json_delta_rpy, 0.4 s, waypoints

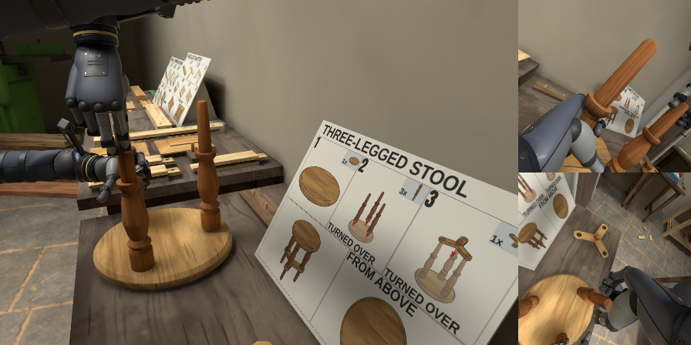R 358 -35 275, 13 35 -93, -34 -86 -37, 35, tips 15 22 124, 24 72 126, 6 72 125, -10 40 66, -21 39 59. L 394 73 155, 1 -99 -12, -99 1 -16, 44, tips 0 28 112, 19 -31 80, 6 -32 77, -8 -25 78, -18 -30 93. Base. Camera 260 -635 437, 47 80 -37, 86 -51 -2

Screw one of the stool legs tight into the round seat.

{"right": {"position": {"x": 0.4, "y": 0.6, "z": -0.3}, "rotation": {"roll": -0.2, "pitch": 0.0, "yaw": 0.5}, "grip": 0.28, "thumb": {"thumb_x": 0.0, "thumb_y": 7.0, "thumb_z": 0.0}, "index": {"index_x": 0.0, "index_y": -5.0, "index_z": 0.0}, "middle": {"middle_x": 0.0, "middle_y": -4.5, "middle_z": 0.0}, "ring": {"ring_x": 0.0, "ring_y": -0.1, "ring_z": 0.0}, "little": {"little_x": 0.2, "little_y": 0.0, "little_z": -0.7}}, "left": {"position": {"x": 0.0, "y": 0.0, "z": -3.1}, "rotation": {"roll": -0.2, "pitch": -0.1, "yaw": 0.1}, "thumb": {"thumb_x": -1.1, "thumb_y": -0.4, "thumb_z": 0.6}, "index": {"index_x": 0.0, "index_y": 0.1, "index_z": 0.6}, "middle": {"middle_x": -0.3, "middle_y": -0.9, "middle_z": -5.0}, "ring": {"ring_x": -0.5, "ring_y": -0.1, "ring_z": -6.2}, "little": {"little_x": 2.9, "little_y": -0.2, "little_z": -0.1}}}
